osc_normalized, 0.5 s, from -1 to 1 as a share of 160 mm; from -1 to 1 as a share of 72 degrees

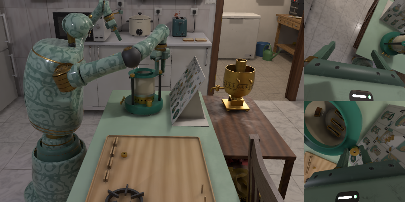R 599 -71 232, 0 0 -100, 82 57 0, 34. L 415 342 346, 42 0 -91, -1 -100 0, 110. Base. Camera 272 -1500 705, 18 90 -41, 98 -19 1

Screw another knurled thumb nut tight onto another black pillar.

[-0.002, -0.002, 0.002, 0.000, -0.003, 0.783, 0.38, 0.000, 0.000, 0.000, 0.000, 0.000, 0.000, -1.00, 0.000, 0.000, 0.000]
